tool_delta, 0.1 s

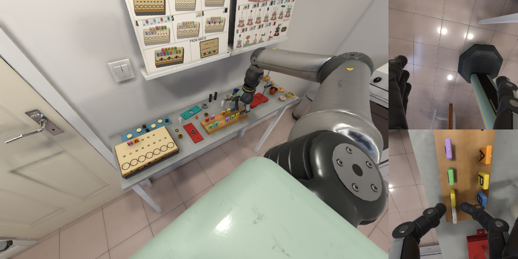R 268 573 615, -3 100 5, -47 -6 88, 19, tips 0 -19 145, 23 103 129, 0 18 147, -23 103 129. L -481 399 -47, 0 100 0, 80 0 61, 126, tips 0 76 145, 23 -74 147, 0 -74 147, -23 -74 147. Base. Head -37 51. Camera 660, 0 77 63, 100 0 0

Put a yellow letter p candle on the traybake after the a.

R502499499500500500501t500500500i500499500m500500500r500499500 L500500500500500500500 B500500500
